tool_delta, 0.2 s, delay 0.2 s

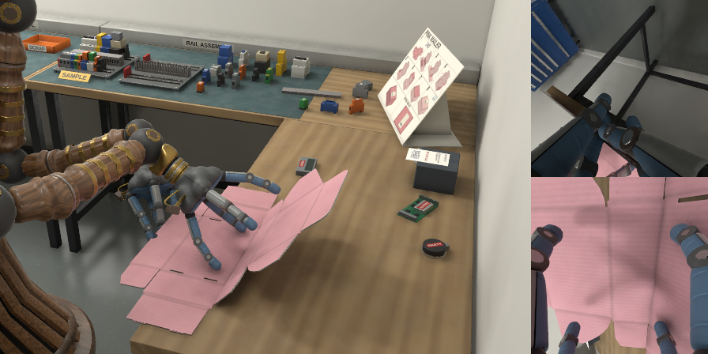R -30 779 1168, 79 56 -27, -14 59 80, 195, tips 0 -110 179, 106 -6 180, -5 105 180, -110 0 179. L -245 899 1317, 28 61 -74, -21 79 58, 0, tips 0 -27 161, 26 -5 189, 2 -32 189, -32 -3 190. Base. Camera 1707, 1 49 87, 100 -2 0

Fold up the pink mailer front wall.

R506506506500500500501t500500500i515514494m514516494r500500500 L498496501500500499500t500500499i507500501m495498500r500500500 B500500500
